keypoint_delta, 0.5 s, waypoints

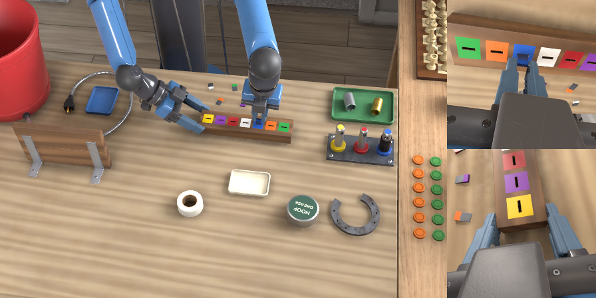R -130 1312 1137, 78 61 -14, -18 0 -98, 60. L 27 1278 1113, -6 99 15, -98 -9 20, 13. Camera 1338, -4 79 62, 100 5 0

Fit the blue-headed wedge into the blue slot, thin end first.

R500503501498501491502500511 L492503500522503496504499500
